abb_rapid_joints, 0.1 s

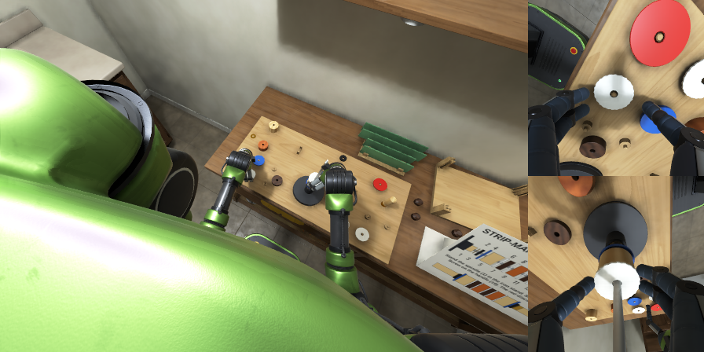R joints -29 -5 115 -17 -70 -129, 466 -5 164, 9 30 -95, -97 26 0, 53, tips 0 -35 145, 12 34 146, -12 36 147. L joints 12 -20 111 -9 -52 -158, 400 291 54, 5 -8 -100, 87 49 0, 67, tips 0 43 145, 12 -41 147, -12 -41 147. Torso joints 738. Base. Camera 83 30 911, 35 20 -91, 50 -87 0
T_ROB_R: MoveAbsJ [-29.1,-4.9,115.0,-17.0,-69.7,-129.4], vmax, fine, tool0;
T_ROB_R: g_MoveTo 53.0;
T_ROB_R: Set_thumb [0.0,-35.3,145.4];
T_ROB_R: Set_index [11.5,33.8,146.4];
T_ROB_R: Set_middle [-11.5,35.9,146.5];
T_ROB_L: MoveAbsJ [12.3,-19.6,111.4,-8.8,-52.2,-157.8], vmax, fine, tool0;
T_ROB_L: g_MoveTo 66.9;
T_ROB_L: Set_thumb [0.0,42.6,145.3];
T_ROB_L: Set_index [11.5,-41.4,146.7];
T_ROB_L: Set_middle [-11.5,-41.4,146.7];
Set_torso [738.4];
Set_base [0.0,0.0,0.0];

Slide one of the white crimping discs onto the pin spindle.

T_ROB_R: MoveAbsJ [-28.3,-5.6,115.6,-16.5,-69.4,-130.1], vmax, fine, tool0;
T_ROB_R: g_MoveTo 58.7;
T_ROB_R: Set_thumb [0.0,-38.8,145.4];
T_ROB_R: Set_index [11.5,37.3,146.4];
T_ROB_R: Set_middle [-11.5,39.4,146.5];
T_ROB_L: g_MoveTo 67.5;
T_ROB_L: Set_thumb [0.0,42.8,145.3];
T_ROB_L: Set_index [11.5,-41.8,146.7];
T_ROB_L: Set_middle [-11.5,-41.7,146.7];
Set_base [0.0,0.2,0.0];
